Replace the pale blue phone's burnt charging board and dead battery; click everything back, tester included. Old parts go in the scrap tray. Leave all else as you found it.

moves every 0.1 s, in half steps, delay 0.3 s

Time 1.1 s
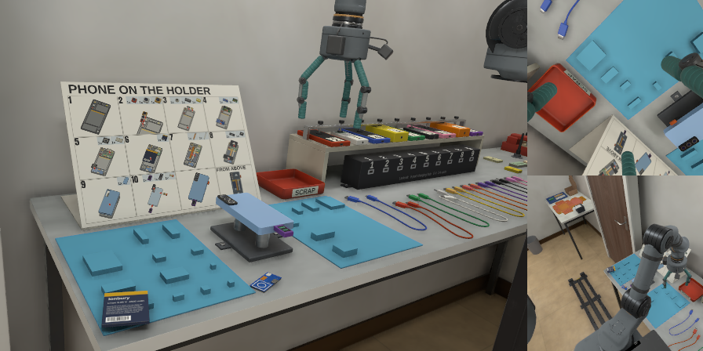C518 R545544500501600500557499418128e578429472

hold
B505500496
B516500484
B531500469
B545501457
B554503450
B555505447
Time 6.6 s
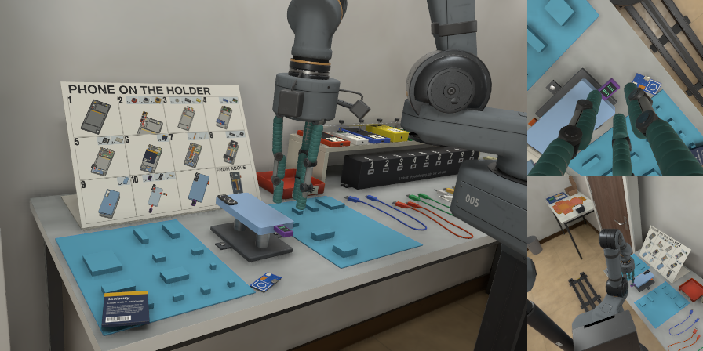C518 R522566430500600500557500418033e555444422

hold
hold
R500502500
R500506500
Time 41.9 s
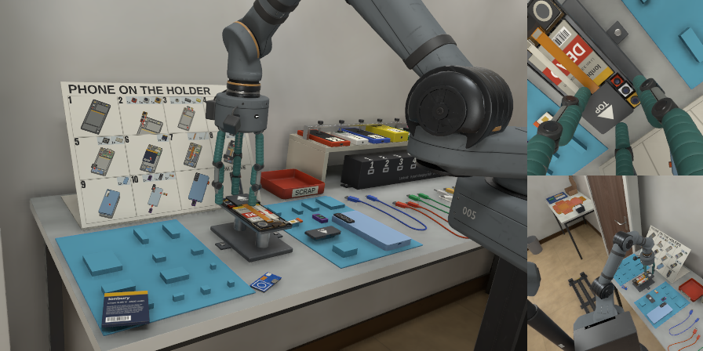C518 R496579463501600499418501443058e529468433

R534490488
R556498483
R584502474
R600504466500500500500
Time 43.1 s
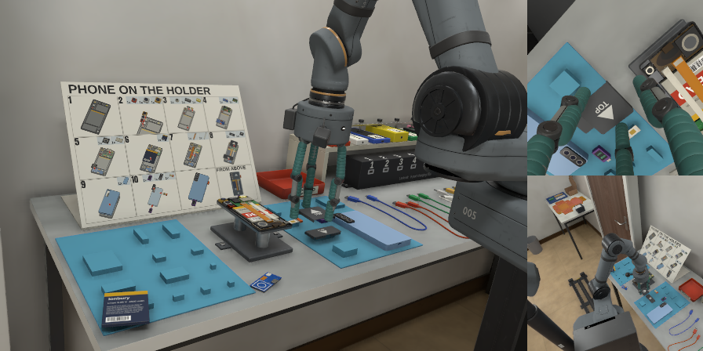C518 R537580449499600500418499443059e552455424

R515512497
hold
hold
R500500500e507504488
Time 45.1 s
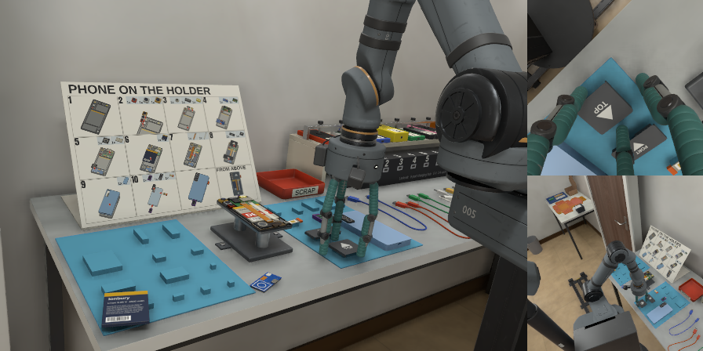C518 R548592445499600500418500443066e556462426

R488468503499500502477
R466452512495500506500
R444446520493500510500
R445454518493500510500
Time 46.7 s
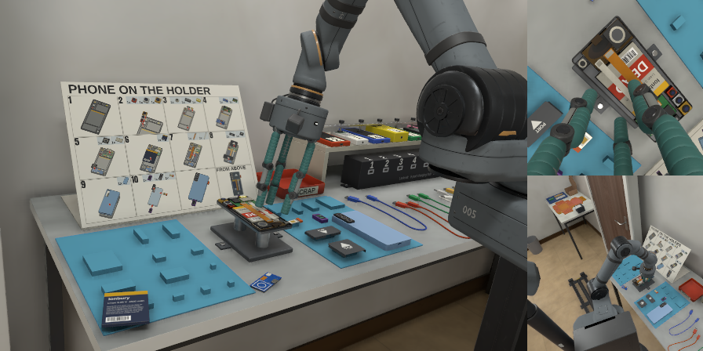C518 R514578456480597486420476445043e547462431

R500508500
R500514497
R500514497
R500512500
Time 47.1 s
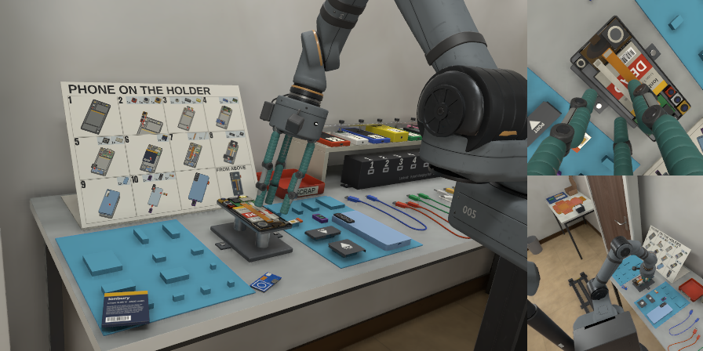C518 R514578456480597486420476445043e547463432

hold
hold
R500504500
hold
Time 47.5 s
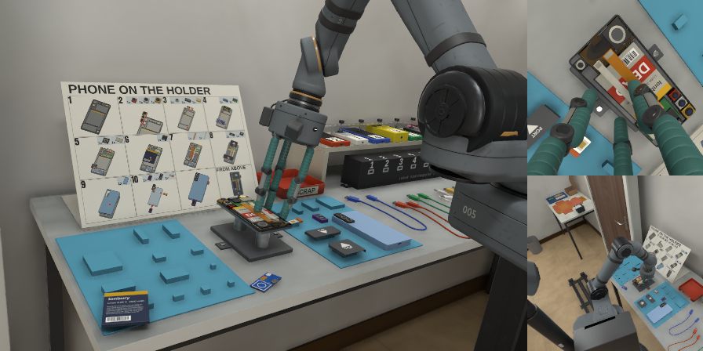C518 R514580456480597486420475445044e547464432

hold
R500504500501500498489
hold
hold
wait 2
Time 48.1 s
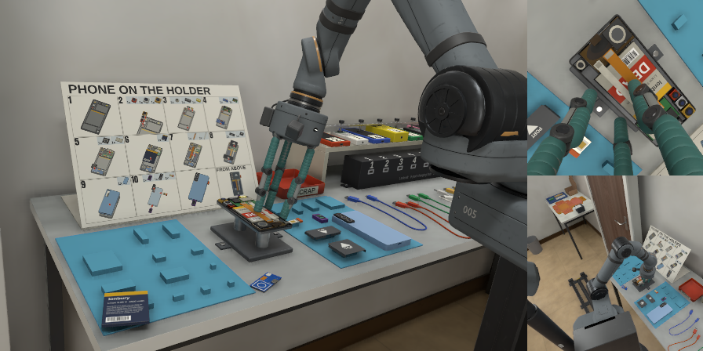C518 R514580456480597486420475445041e547464432

hold
hold
hold
R497502500502500494500
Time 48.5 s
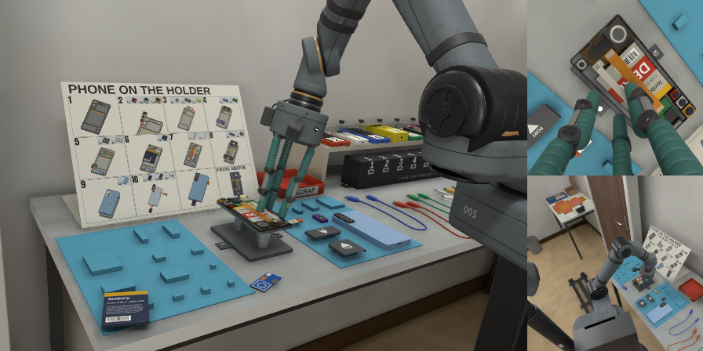C518 R514580456480597486420476445034e547464432

R496498499507500488503
R496492499511500486500
R497492498511500486500
R498498499507500490500
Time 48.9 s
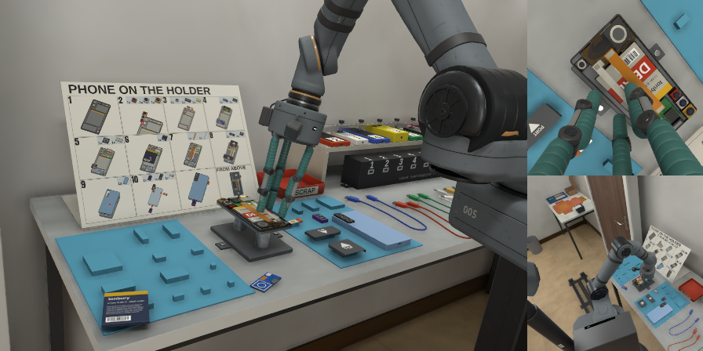C518 R514580456485598489419482444037e545463431

R497504500
R499504502
hold
hold
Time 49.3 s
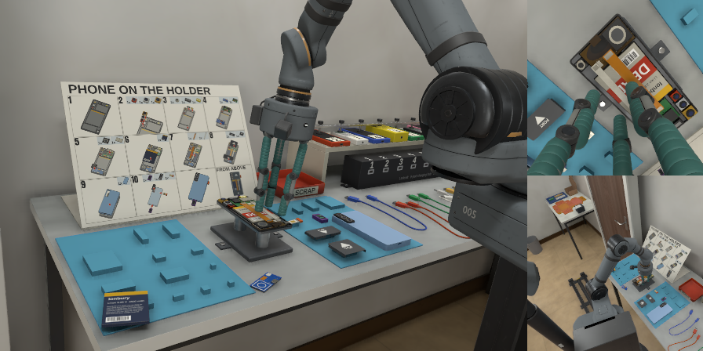C518 R514579455491599494418489443037e543463427

R500502500501500498489
hold
hold
hold
hold
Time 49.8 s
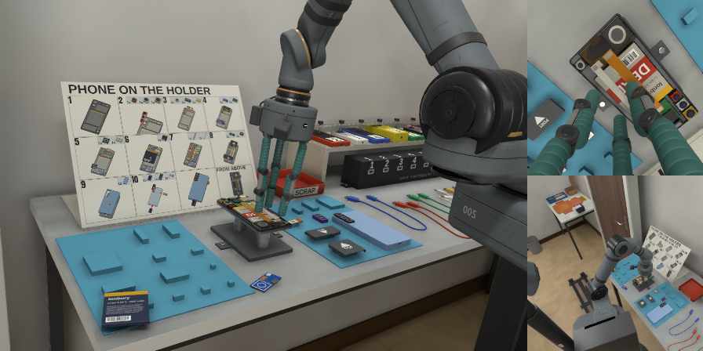C518 R514579456491599494418489443037e543462427

hold
hold
hold
hold
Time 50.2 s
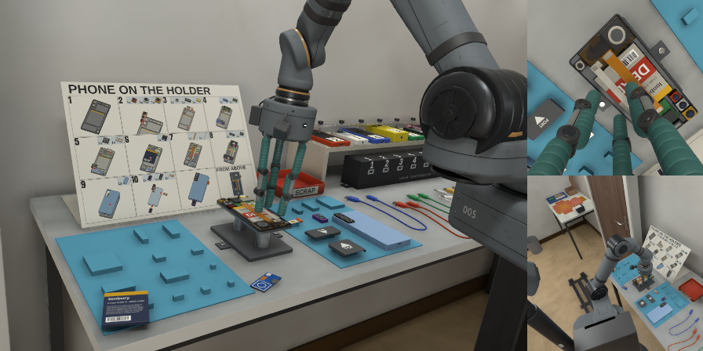C518 R514579455491599494418489443029e543463427

R502504501
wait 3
R502504501500500500484
hold
hold
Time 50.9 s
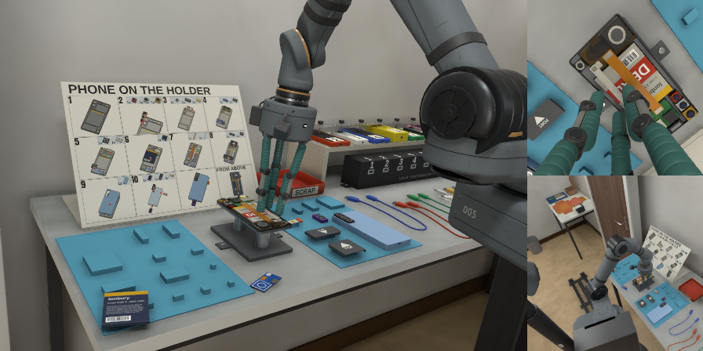C518 R514579455491599494418489443026e543463427

R500504500
hold
hold
R500504500501500498493
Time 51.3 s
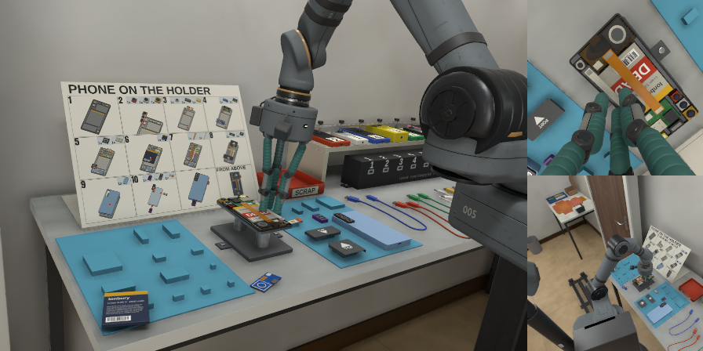C518 R514580456491599494418489443015e543463427

hold
hold
hold
hold
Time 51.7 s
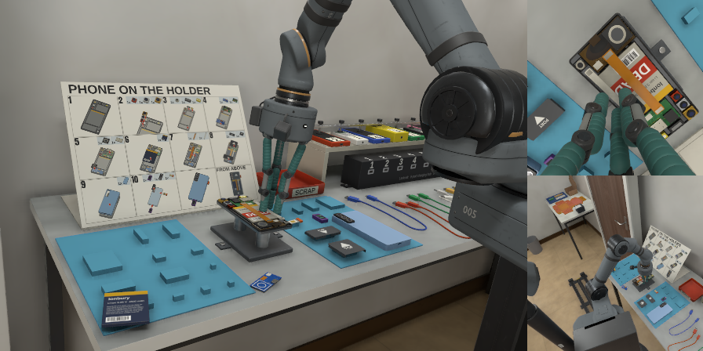C518 R514580456491599494418490443015e543463427

R500498500
R500492500
R500486500
R500482500
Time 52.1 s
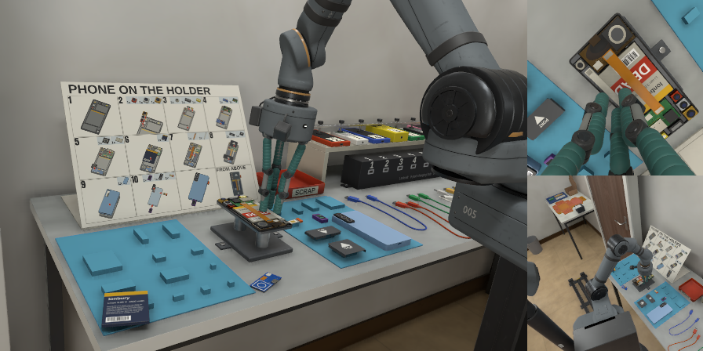C518 R514579456491599494418490443015e543462427

hold
hold
R499500502
hold
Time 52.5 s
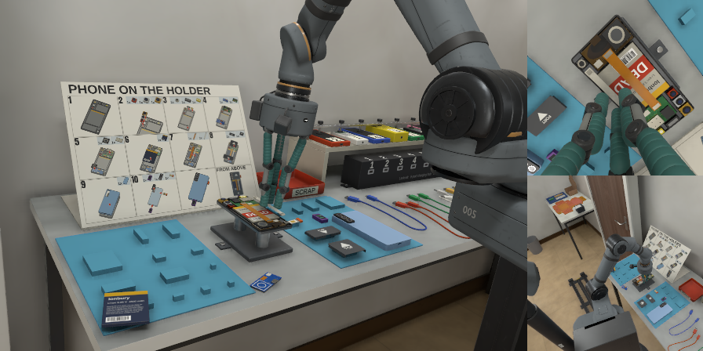C518 R514577456492599494418490443015e543461426

R498500499
R492498491
R480498480
R462498463502500497500
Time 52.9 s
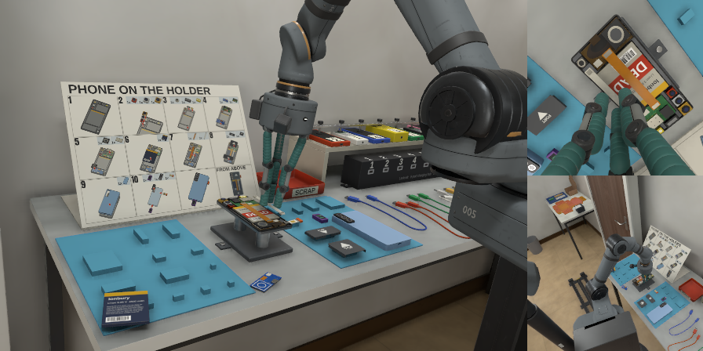C518 R513577455491599494418490443015e543461426

R449496451
R448498450502500497500
R453504453502500497500
R451516455
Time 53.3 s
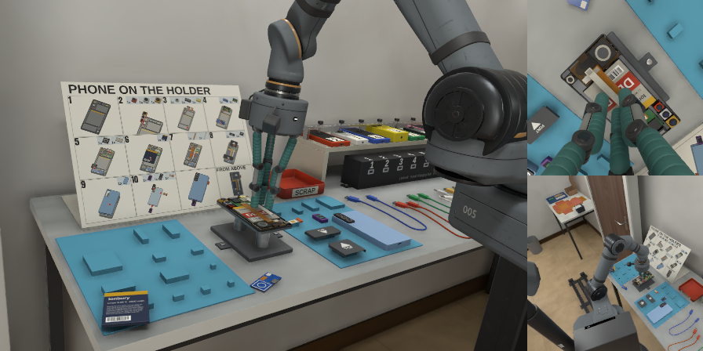C518 R505576447494600496418492443015e540461420

R449528451501500498500
R443540446502500497500
R438546442504500495500
R440546444
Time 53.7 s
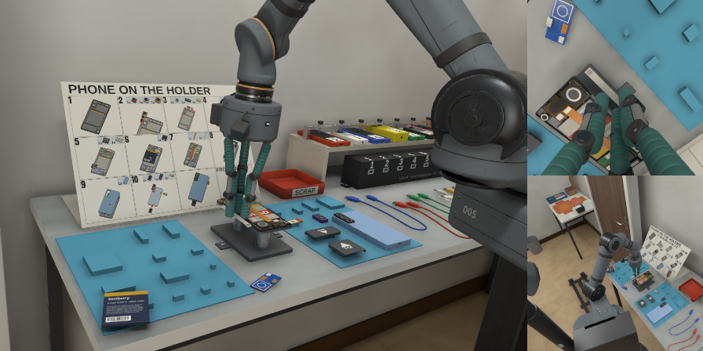C518 R496579438496600497418495443015e532464414

R448540450503500500500
R462528463503500500500
R477518477
R490508490
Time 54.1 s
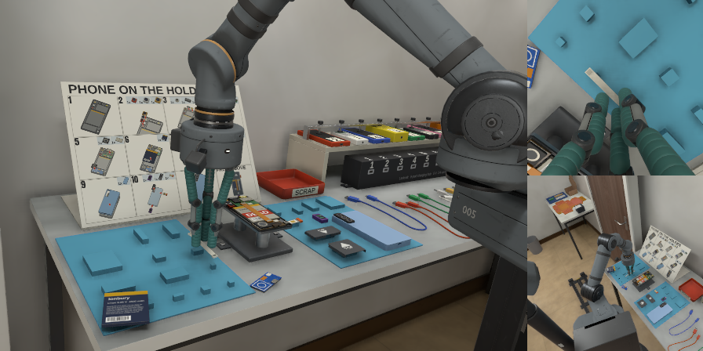C518 R483589426500600499418499443015e521473408

R497502498
hold
hold
R500506503
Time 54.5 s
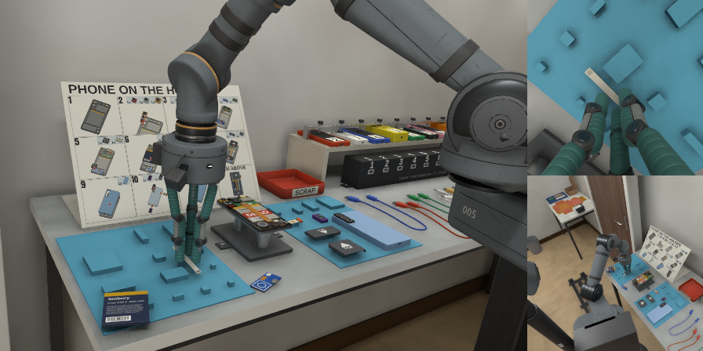C518 R480591423499600500418500443015e518476406

R501514506
R501516506
R502514501
hold
R500502500500498500510
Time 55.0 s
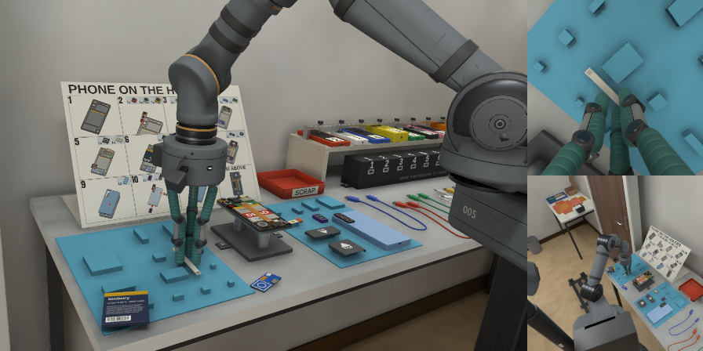C518 R480593423500600500418500443015e518477407

R500500500500498500509
hold
hold
hold
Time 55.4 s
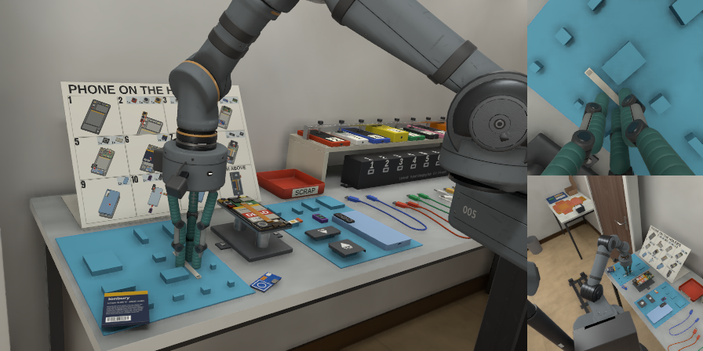C518 R480595423500600500418500443015e517478407

hold
hold
hold
hold
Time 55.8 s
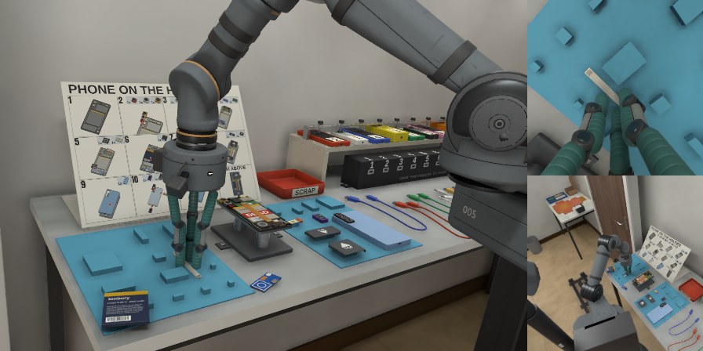C518 R480595423499600500418500443020e517478407

hold
hold
R500492500
R502482504
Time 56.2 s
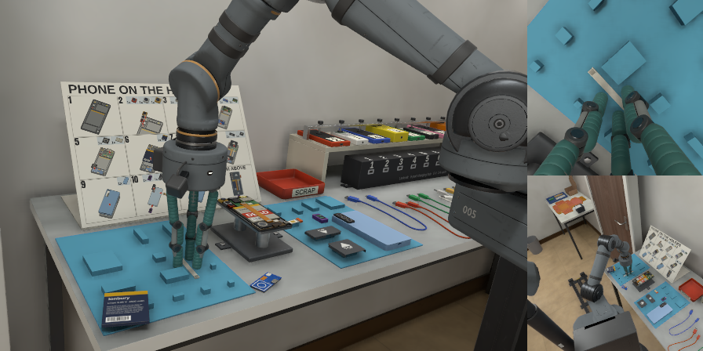C518 R480595423500600500418500443024e517478407

R512468514
R526460525500502500505
R543454543
R556452556
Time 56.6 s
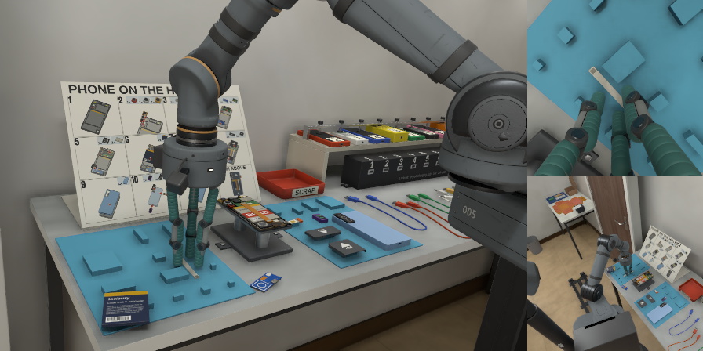C518 R481591424499600500418500442024e519475407

R558456560500500497500
R554462554
R546472545
R541484539
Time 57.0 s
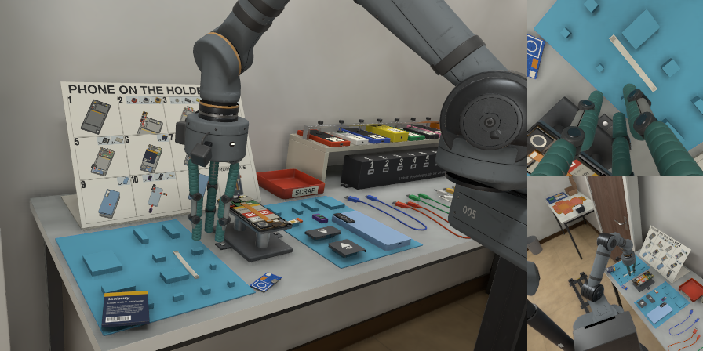C518 R492580435499600500418499443029e528466412

R544492544
R548496549
R539498541
R525500527
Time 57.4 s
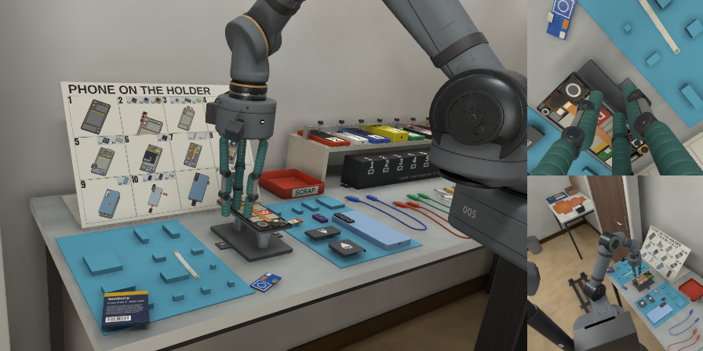C518 R500576444500600500418500443029e535462417

R511500511
hold
hold
hold
